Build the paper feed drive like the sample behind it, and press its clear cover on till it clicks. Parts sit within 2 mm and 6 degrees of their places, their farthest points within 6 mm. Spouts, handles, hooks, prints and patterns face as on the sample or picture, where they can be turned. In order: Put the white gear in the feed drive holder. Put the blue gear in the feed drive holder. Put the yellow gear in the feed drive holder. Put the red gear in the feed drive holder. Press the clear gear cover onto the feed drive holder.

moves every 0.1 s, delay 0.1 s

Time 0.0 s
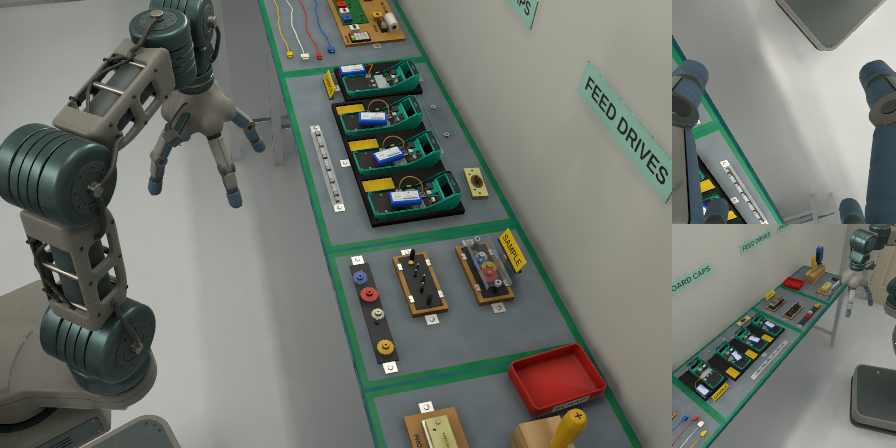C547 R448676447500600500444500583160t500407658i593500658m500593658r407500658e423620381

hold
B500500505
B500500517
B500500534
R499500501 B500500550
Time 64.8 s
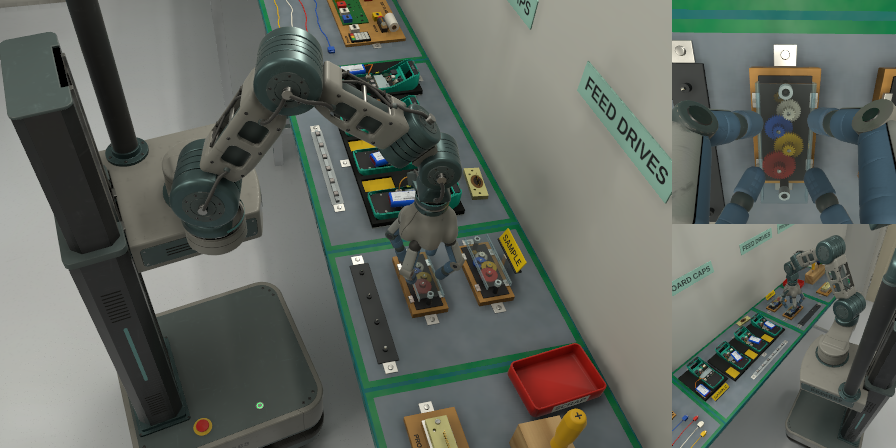C547 R542738446501600500584499446059t500462657i541500658m500540657r461500657e483630446

Rt500486501i512500500m500513500r485500500
Rt500493500i508500500m500508500r491500500
hold
hold
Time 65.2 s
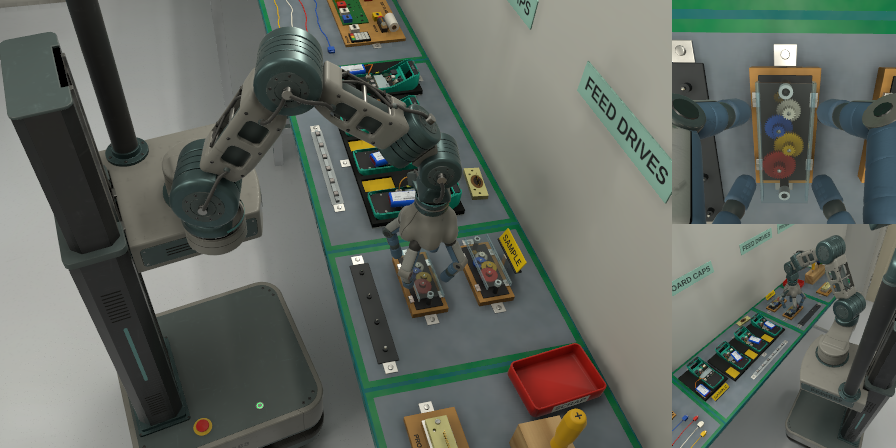C547 R542737446501600500584499446084t500449657i552500657m500551657r448500657e483630446

R500498500
R500494500
R500489500
R500482500
R500474500
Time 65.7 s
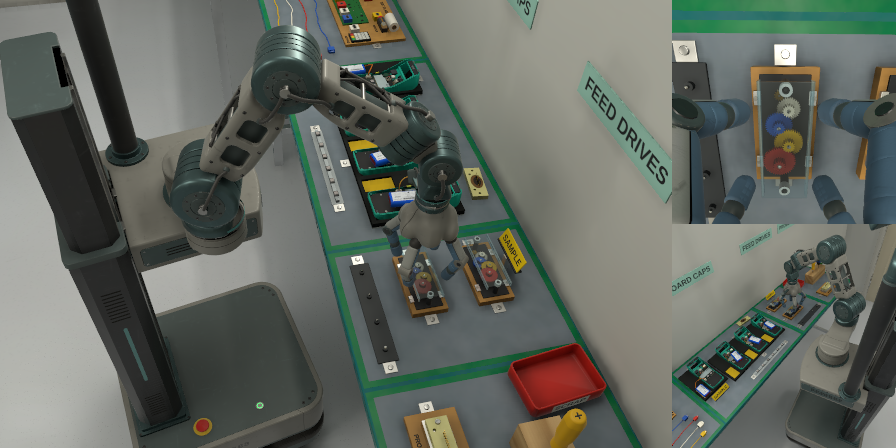C547 R542734446501600500584499446084t500449657i552500657m500552657r448500657e481629446

R500467500
R499465501500500501500
R500468501
R501475500
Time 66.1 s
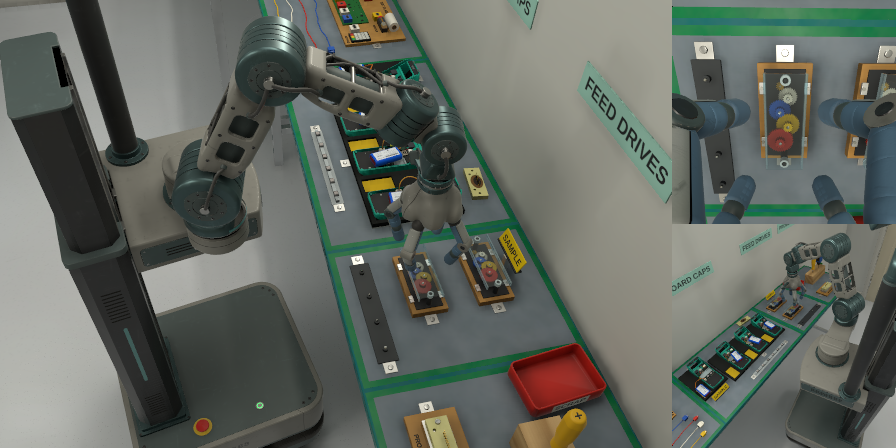C547 R542721446501600500584499446084t500449657i552500657m500552657r448500657e476625446

R500484500
R500491500
R500496500
hold
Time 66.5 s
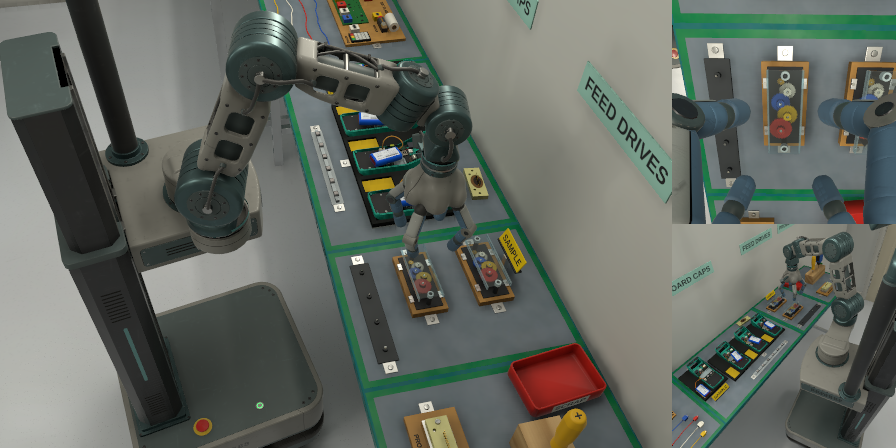C547 R542714446500600500584500446084t500449657i552500657m500552657r448500657e474625446

hold
hold
hold
hold
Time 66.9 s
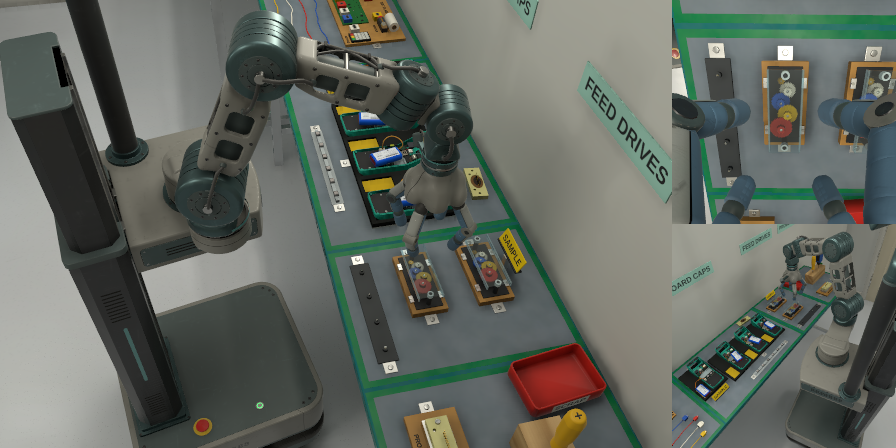C547 R542714446500600500584500446084t500449657i552500657m500552657r448500657e474625446

hold
hold
hold
hold
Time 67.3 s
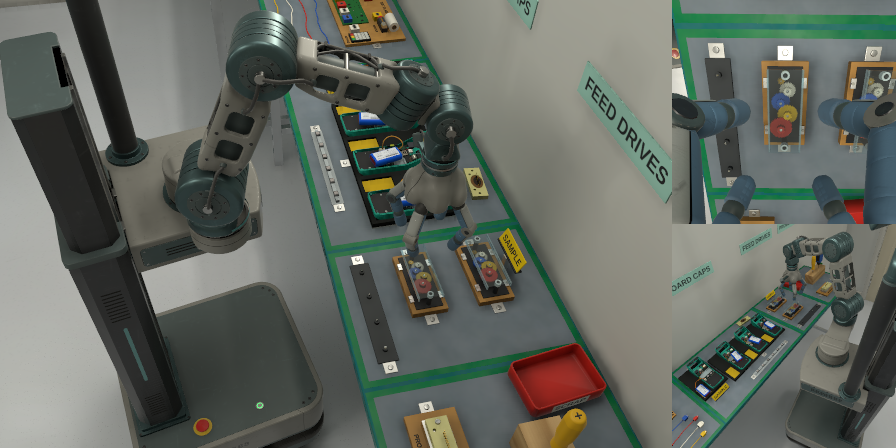C547 R542714446500600500584500446084t500449657i552500657m500552657r448500657e474625446

done
